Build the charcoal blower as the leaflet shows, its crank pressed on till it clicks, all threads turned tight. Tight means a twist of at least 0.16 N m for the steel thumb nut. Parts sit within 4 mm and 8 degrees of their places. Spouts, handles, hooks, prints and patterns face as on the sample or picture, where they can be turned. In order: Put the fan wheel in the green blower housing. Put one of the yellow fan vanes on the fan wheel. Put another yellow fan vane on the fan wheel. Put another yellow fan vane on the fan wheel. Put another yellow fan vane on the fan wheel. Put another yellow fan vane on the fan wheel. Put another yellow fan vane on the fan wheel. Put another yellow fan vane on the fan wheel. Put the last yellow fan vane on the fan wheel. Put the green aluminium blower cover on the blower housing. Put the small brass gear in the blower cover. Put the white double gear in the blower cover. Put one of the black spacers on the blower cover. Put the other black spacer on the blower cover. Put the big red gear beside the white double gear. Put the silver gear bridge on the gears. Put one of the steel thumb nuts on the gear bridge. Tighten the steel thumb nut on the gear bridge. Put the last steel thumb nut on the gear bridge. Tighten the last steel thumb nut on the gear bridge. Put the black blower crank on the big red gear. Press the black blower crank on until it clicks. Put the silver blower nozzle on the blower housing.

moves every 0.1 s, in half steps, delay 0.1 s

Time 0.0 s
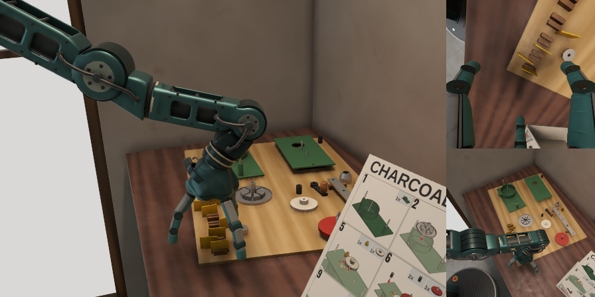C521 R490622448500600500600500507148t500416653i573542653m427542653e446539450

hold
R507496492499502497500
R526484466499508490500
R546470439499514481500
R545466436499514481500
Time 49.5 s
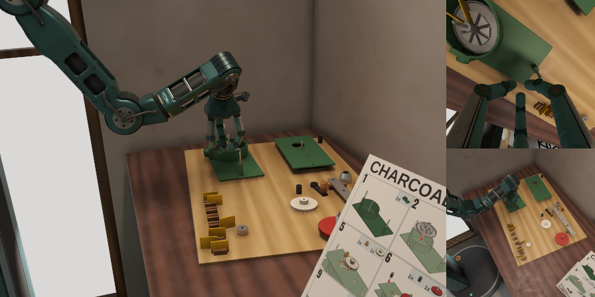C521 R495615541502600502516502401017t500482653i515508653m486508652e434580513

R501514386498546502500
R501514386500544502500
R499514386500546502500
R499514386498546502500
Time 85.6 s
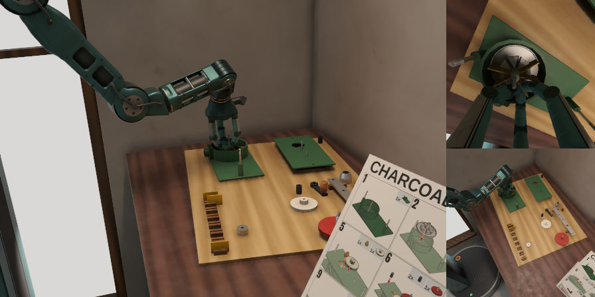C521 R495626577505600499525498403000t500493651i509505653m494503651e437575531

R511500498500452500500
R511500498500454502500
R509502498500462502500
R506504499500470500500
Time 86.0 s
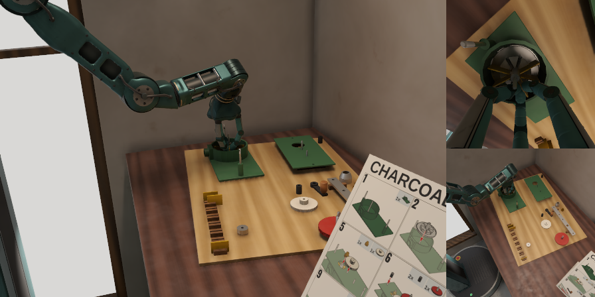C521 R497626576505600501556498417000t500493651i509505653m494503651e443570533

R504504499500482500500
R502504500
hold
R500502500500500500500
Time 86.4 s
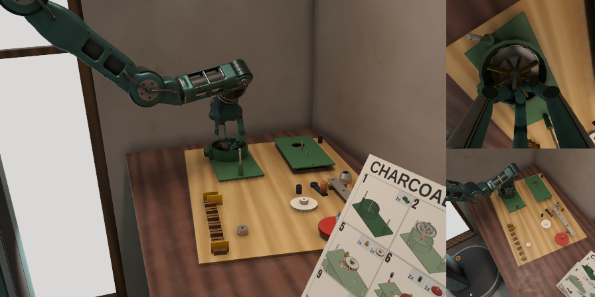C521 R498627576505600501565498424000t500493651i509505653m494503651e447567534

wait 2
R500500500t500507496i488493493m509495494
R500498500t500501500i499500500m501500500
Rt500499500i501500500m499500500
Rt500498500i501501500m499501500
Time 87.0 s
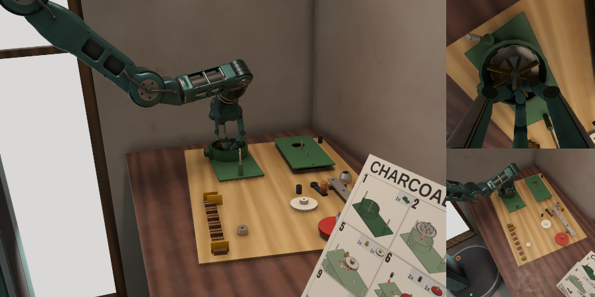C521 R498626576505600501565498424001t500493652i510506653m494504652e446567534

Rt500498499i501501499m498501499
Rt500498499i501501499m498501499
R500494500t500498500i502501499m497502500
R500486500t500498500m498501500
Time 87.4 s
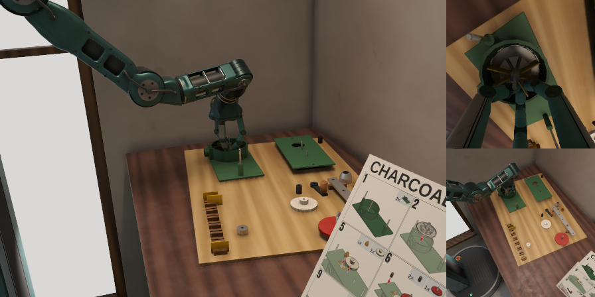C521 R498626576505600501565498424006t500490651i512507653m491505651e446567534

R500482500m498501500
R500484500t500498501i499500500m498501501
R500490500t500498501
Rt500498501
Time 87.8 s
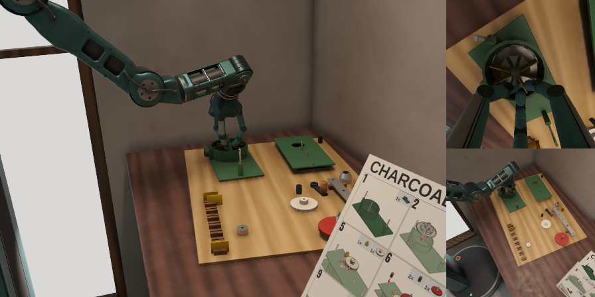C521 R498623576505600501565498424010t500488652i513508653m489506652e446567534

hold
Rt500499500
Rt500502500i498499500m502499500
R502500498499504506500t500504500i496497500m504498500
R505498497498508510500t500504500m504497500
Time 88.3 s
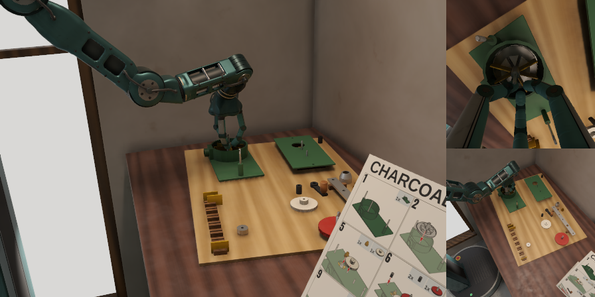C521 R498623576504600501565498424009t500487652i512507653m489506653e446567534

Rt500504500i495497500m505497500
Rt500504500i495497500m505497500
R500504500498502500500t500504500i495497500
R498506500t500502499i497498498m503498498
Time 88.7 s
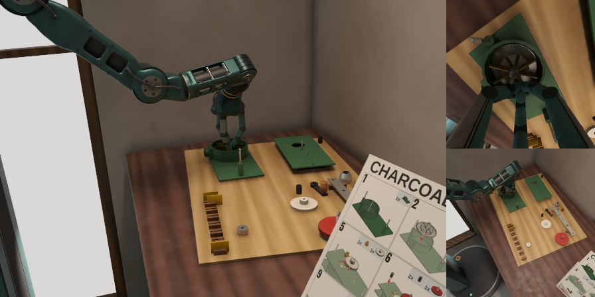C521 R498623576500600500562500422000t500491653i507504654m493504654e449565534

R498510500500500500500t500505498i493496496m507496496
R500514500
R500516500
R500514500t500507497i491495495m510495495
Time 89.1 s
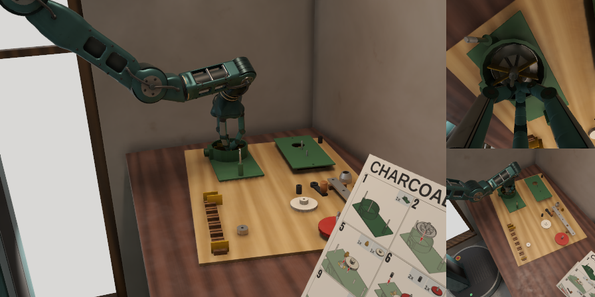C521 R498625576500600500562500421000t500492653i506504653m494504653e449565535

R500512500
R500514500
hold
R500512500
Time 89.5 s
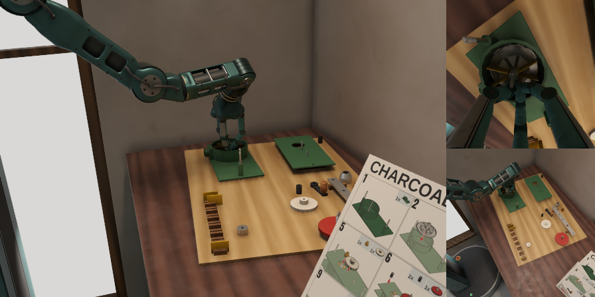C521 R498625576501600500562500421000t500492653i506503652m494504653e449564535

R500504500
R500494500
R500484500
R500478500t500508496i491495495m510494494
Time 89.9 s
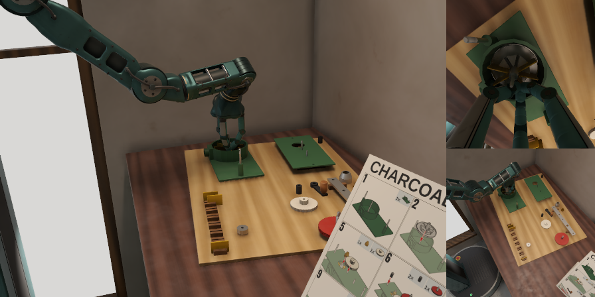C521 R498624576500600500562500421000t500492653i506503653m494503653e449565534

R498482500t500509495i490494494m511494493
Ri489493493m512493492
Rt500510494i487493492m513492491
Rt500511494i486492491m515491490
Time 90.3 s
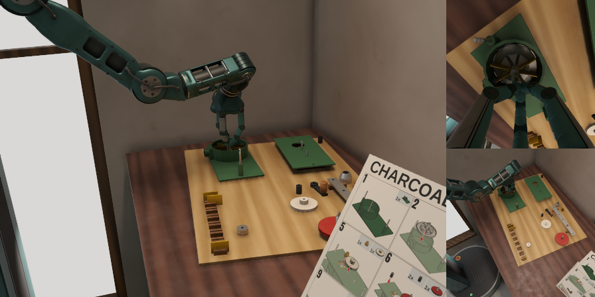C521 R498621576501600500562500421000t500492653i506503653m494504653e449565535

hold
R501498496500502500500t500507496i491495494m510494493
R498494489500506500500t500498498i500500497m500500497
R494492477500516500500t500493500i507504500m493504499
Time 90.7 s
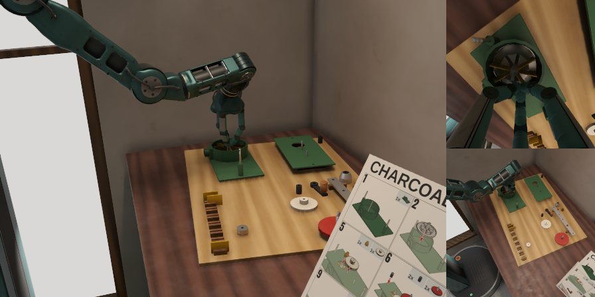C521 R498621575500600500560500420000t500492652i506504652m493504653e448566534

R491492462500526500500t500493500i507504500m493504500
R488494443500538500500
R485496430500548500500
R481500417500558502500
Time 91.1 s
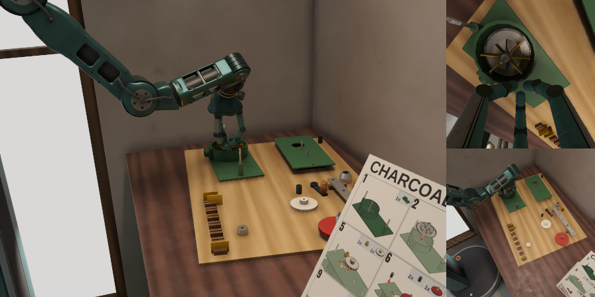C521 R496620566501600500542500409013t500485652i513507652m487507653e443571529

R480504409500562502500
R479506405500566500500t500501500m501500500
R479506407500568500500i499500500
R480506409498568500500
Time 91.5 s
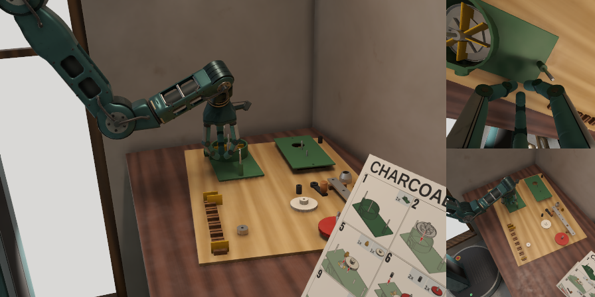C521 R491621545500600501491501400013t500485652i513508652m487508653e428583515

R480506411498568500500
R480508411498566500500
R481508415500564500500
R484510424500558500500
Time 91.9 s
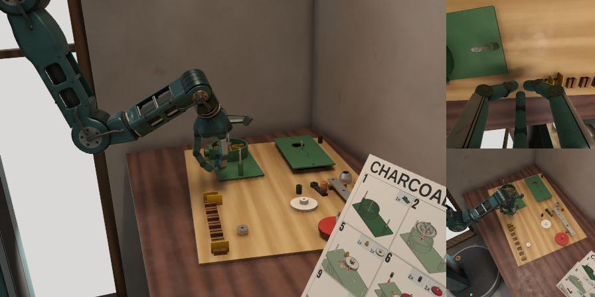C521 R488622528500600500451500413012t500486652i513507652m487507653e418587511

R486512434498552500500
R489514449498540502500
R491514464498528502500
R496510479498516500500
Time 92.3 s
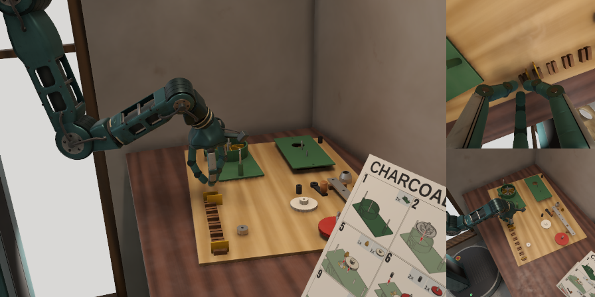C521 R485625515500600500423500436012t500486652i513507652m487507653e409589508

R498508489498508500500
hold
R500502500
R500502502500500500500
